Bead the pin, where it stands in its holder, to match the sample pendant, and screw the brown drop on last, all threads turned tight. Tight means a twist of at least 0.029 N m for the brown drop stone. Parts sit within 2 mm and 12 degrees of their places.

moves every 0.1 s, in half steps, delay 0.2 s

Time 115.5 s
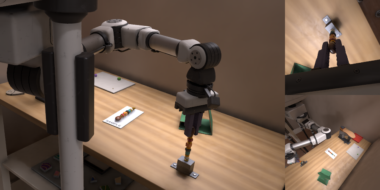C524 R545610435500600500408500461015e484559499

R498500499500620500500
R500500500502620501500e504518498
R500500500502622501500
R500500500502622501500
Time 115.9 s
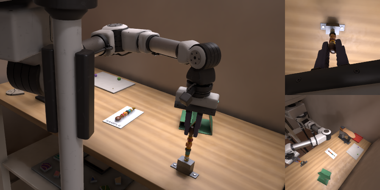C524 R545610435500600500409500542015e485562500

R500498500500620500500
R500498500502620501500
R500500500502620501500e506516499
R500500500503622500500
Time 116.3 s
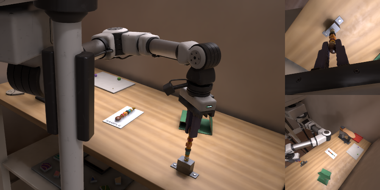C524 R545610434500600500470500595015e485565500

R500500500500614500500
R500500500500576500500
hold
hold
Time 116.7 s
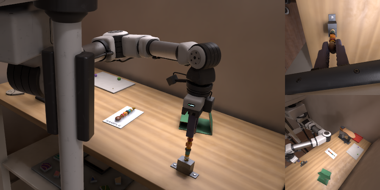C524 R545610435500600500549500587015e486568499

hold
R500500500500500500514
hold
hold
hold
